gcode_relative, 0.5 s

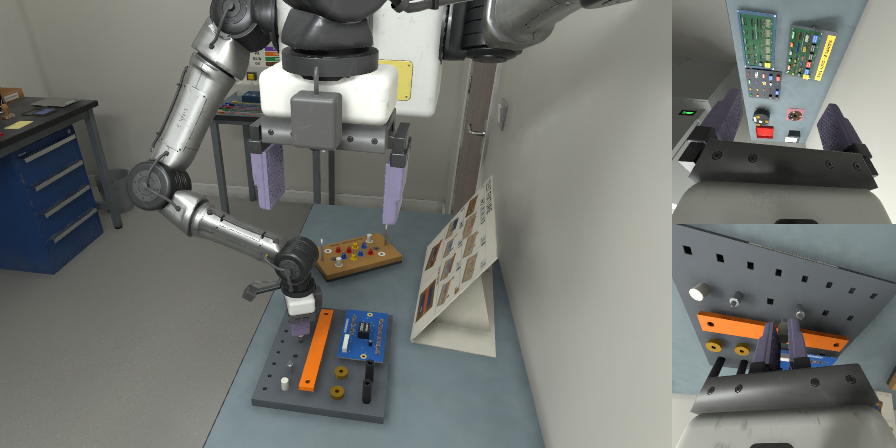R 230 -81 88, 1 0 -100, -88 -47 0, 14. L 609 89 607, 0 0 -100, 0 100 0, 94. Base. Camera 948 179 779, -84 -21 -50, -24 97 0

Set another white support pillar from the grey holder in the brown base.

T1 G91 G1 X-107.1 Y29.4 Z5.7 A0.0 B-0.2 C1.5 S8.5
